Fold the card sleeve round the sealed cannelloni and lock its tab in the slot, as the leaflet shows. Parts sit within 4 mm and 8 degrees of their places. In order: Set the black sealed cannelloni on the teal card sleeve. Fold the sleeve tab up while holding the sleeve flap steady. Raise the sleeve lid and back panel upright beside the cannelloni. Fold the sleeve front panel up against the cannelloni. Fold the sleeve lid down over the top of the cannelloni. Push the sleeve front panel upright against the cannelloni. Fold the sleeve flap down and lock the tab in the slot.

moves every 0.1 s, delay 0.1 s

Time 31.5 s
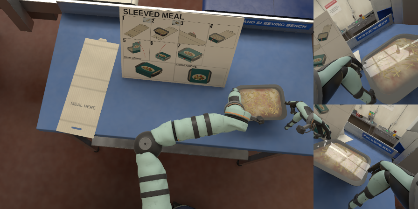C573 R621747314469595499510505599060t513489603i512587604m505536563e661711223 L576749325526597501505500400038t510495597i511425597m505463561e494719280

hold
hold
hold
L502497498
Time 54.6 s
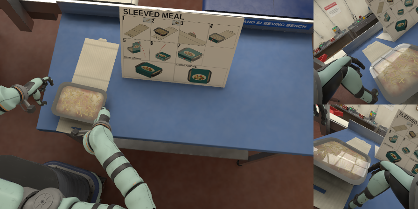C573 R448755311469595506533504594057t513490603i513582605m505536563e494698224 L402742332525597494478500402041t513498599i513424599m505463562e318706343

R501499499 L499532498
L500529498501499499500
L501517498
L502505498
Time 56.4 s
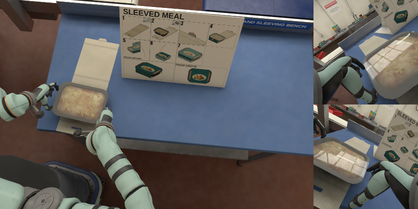C573 R450754310469595506533505594061t513490603i513589604m505536563e493697222 L402756332526596495480501402041t514498598i512424599m505463562e319716343

R502474499 L497474500t499500500
R500471500 L499471500
R499473499 L499472500
R499482499 L499482500
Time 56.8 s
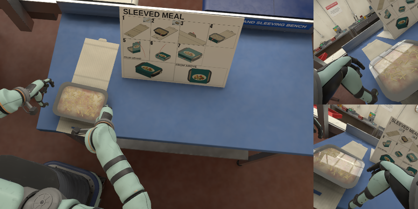C573 R452744310469595506533504594061t513489603i513589604m505536563e492695219 L402745333526596495480501402041t513498598i512424599m505463562e318709343

L499493499500501500500
hold
hold
R488498520499498496500t500507501i500498501 L502500518498500493500t500498497i501502497
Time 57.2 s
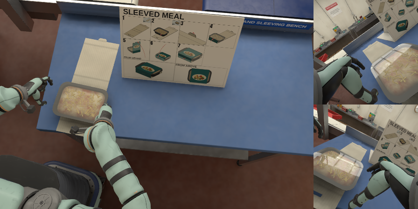C573 R452741310469595506533504594061t513489603i513589604m505536563e492694218 L402742333526596495479500402041t513497598i512424599m505463562e317706343

R477497540499496492500t500510499i500492501e510515568 L504502536497500485500t500495494i501504494e477544504
R473498549498495491500t500514493i500489496 L503505546496500482500i500504494
R473497549498495491500t500513488i500489493 L503504547497500481500t500496495i500504495
R473497546499495491500t500511488i500488487 L505503544497499481500t500495497i500505497
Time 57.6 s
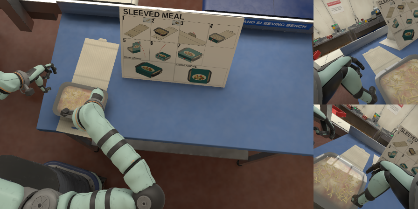C573 R444741327479598502528504596043t513502601i513578603m505536563e494699241 L405744348544589489479499402034t513493593i513429594m505463562e310720344

R475497545499495491500t500511492i500490490 L505502542497499481500t500494498i500505498
R479498546499496492500t501510496i501490493 L506503542498500481500i500504499
R485501547500497493500t500504499i500501500 L507504543498500481500t501495500i501505500
R493505549500498494500t500505499i500494498m500500498 L509507542498499484500t501495500i501505500
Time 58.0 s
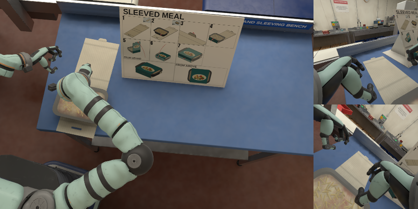C573 R435740347491600497522505597024t514515591i513566592m505536563e487700268 L409745366566573485479499402026t513487591i513434591m505463562e304734342

R501508549500499496500t500500499i500497500m500500499 L513509538499499488500i501505500
R507510548500499497500t500502500i500494499 L519512534499499492500i500505501
R510510548501500498500i500497500m500500501 L523514531i500505500
R511511548501500498500t500501500i500497499 L525515530501499498500t500499500i500505500
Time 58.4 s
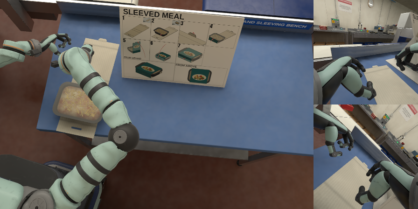C573 R436745369496600495520506598020t513517590i514562592m505536562e476703284 L416750383576562483479499402019t514483591i514440592m505463562e309741341

R511513548501500498500t501508498i502491497m500500498 L526516529t501498500i501505500
R510516545501500498500t501500500i500499500m500501500 L526517529t501496500i501505500
R508518538t500499500i499502501 L524516527t501496500i501505500
R505515525t500497501i499505502m500500501 L515509516t500496500i500505500
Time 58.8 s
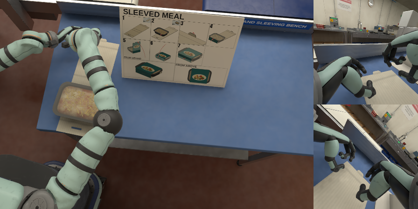C573 R441751389498600494520507598014t514520590i515557590m505537561e463708296 L428758396577561483479499402013t514480591i515446592m505463562e325740339

R503510513 Lt500496500i500505500
R502506508 Lt500496500i500505500
R501506507 Lt500496500i501505500
R501507507 Lt500496500i501505500
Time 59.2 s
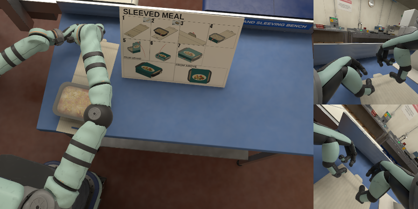C573 R443756396498600494520506598018t514518591i514561592m505537562e454712302 L431759399577562484479500402006t515476591i515452592m505463562e333738338

R496512506499499500500e476499509 Lt500496500i501505500
R498510505500500499500e473486510
R504498504e479486504 Lt500496499
R504493500502501500500 Lt500495499
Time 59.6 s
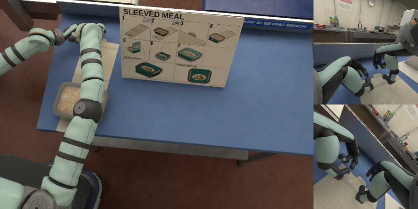C573 R443761400499600494520506598018t514518591i514561592m505537562e446710305 L431759399577562484480500402000t515472591i516457592m505463562e333738338

hold
Lt500496500
Lt500496500
Lt500496500
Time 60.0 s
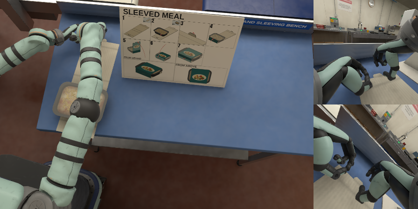C573 R444760400498600495520505598018t514518591i514561592m505537562e445708305 L431759399577562484480500402000t515467590i516457592m505463562e333738338

Lt500499499i500502498
L499497496t500499499i500504498m500500498
Lm500500497
Lt501498499
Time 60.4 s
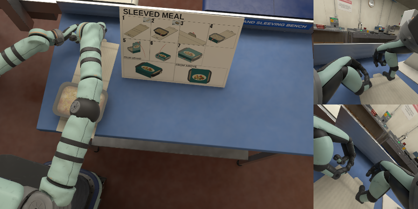C573 R444760400498600495520505598018t514518591i514561592m505537562e445708305 L431759399577562484480500402000t514467590i516457592m505463561e333738338

Lm500500497
hold
R499501496 L499501498
R499506496 L499508498
R499510496 L499512498
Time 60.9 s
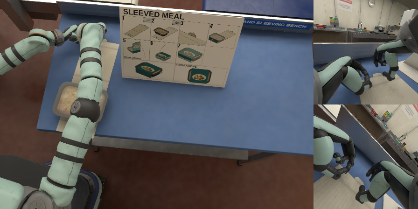C573 R443761400498600495520505598018t514518591i514561592m505537562e445708305 L431760399577561484480500402000t515467591i516458592m506463558e333738338

R499510497 L498511498t500498499i500502499
R499507497 L498508498
R499505496 L499506498
R499503496 L499504498
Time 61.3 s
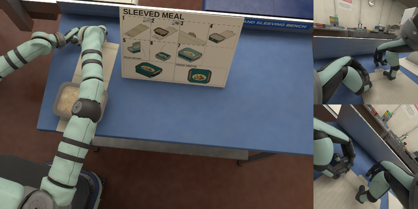C573 R443765400498600495520505598018t514518591i514561592m505537562e445710305 L431765399577561484480500402000t514467590i516458592m506463558e333741337

hold
Lt500494496i501506495
Lt501488493i503511491m500500499
Lt502484489i503515487m500500498
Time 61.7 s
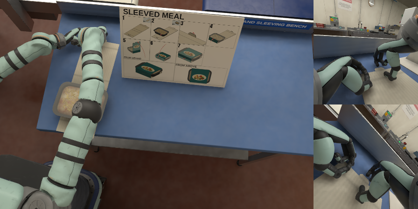C573 R443766399498600495520505598018t514518591i514561592m505537562e446711305 L430766399577561484480500402000t515466590i518458591m505463558e334741336

R499499496 L499500498t502484490i501514489m500500497
R498500494 L499501498i503515489
R498500493 L499503498m500500498
R498500493i500499500 Lm500499498
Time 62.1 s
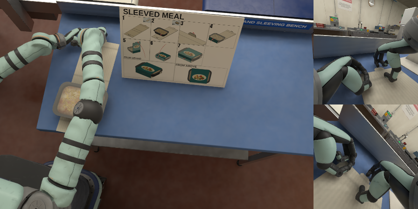C573 R443766398499600495520505598018t514518591i514561591m505537562e447710304 L431766399577561484480500402000t515466589i516458591m505463555e334741336

R499499493
R499498495 Lt502488492i503512491m500500498
R499498496i501494499 Lt501492496i502507495m500500498
R499497496i501493498 Lt501497498i501503497
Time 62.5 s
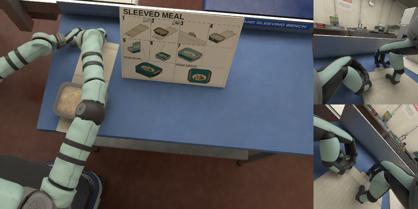C573 R443766397499600495520505598021t514518591i513566593m505537562e449708303 L431766399577561484480500402000t515466589i516459591m506463553e334741336

R499496495i501491498 Lt500501500i501500500m500499499
R499495495i501490497 Lt500500499i501501499m500500502
R499496494i501489497 Lt500492496i501507495m500500503
R499497493i501491497 Lt501485492i502513490
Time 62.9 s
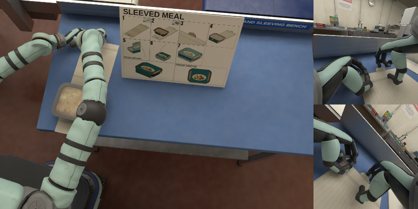C573 R443765396499600495520505598019t514518591i513563592m505537562e450706303 L431766399577562484480500402000t516468589i517458591m505462552e334742336

R498498494i501493498 Lt502484491i503514489m500500501
R499499494i500499500 Lt502485491
R499501495i499504501 Lt502485491
R498502495i499505502 Lm500499499
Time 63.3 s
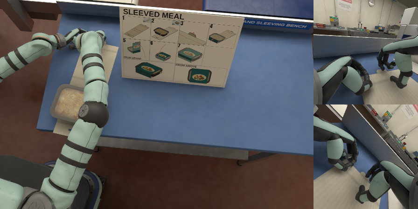C573 R442765393499600495520505598016t514518591i515556590m505536562e453705301 L431766399577562484480501402000t516466589i516459590m505463553e334742336

R499502496 Lt502484491
R500501496
R499501496 L499502499i503515489
hold
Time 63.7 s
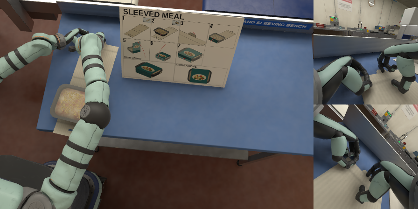C573 R442766392499600495520505598018t514518591i514561592m505536562e454704300 L431766399577561484480500402000t515466589i516458591m505462553e334742336

hold
hold
R499500495
R498500491
R498500492
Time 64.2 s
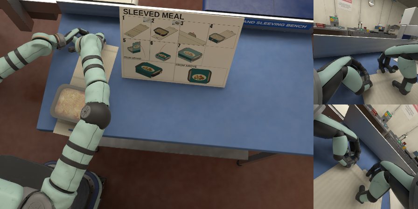C573 R441766391498600495520505598018t514518591i514561591m505536562e455703300 L430766399577561484480500402000t516466589i517459591m505462553e334742336

hold
hold
hold
hold
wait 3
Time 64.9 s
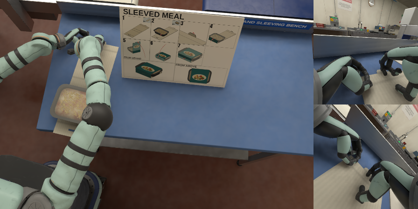C573 R441766389498600495520505598018t514518591i514561591m505536562e456702299 L430766399577561484480500402000t516466589i517459591m505462553e334742336

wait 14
R500497501
R501494503
R502494508
R502496511
R502499511
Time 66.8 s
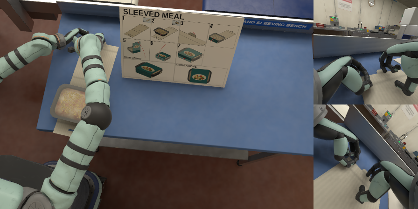C573 R442764391498600495520505598018t514518591i514561592m505536562e455702300 L430766399577561484480500402000t516466589i517459591m505462553e334742336

R502501509501500499500
R501502506503502499500
R500504502505503499500
R499503500504501499500
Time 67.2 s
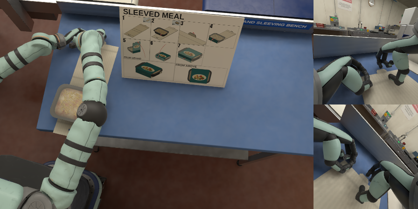C573 R443765396499600496521504598018t514518591i514561592m505536562e451706302 L430766399577561484480500402000t516466589i517459591m505462553e334742336

hold
hold
hold
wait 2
R500500500
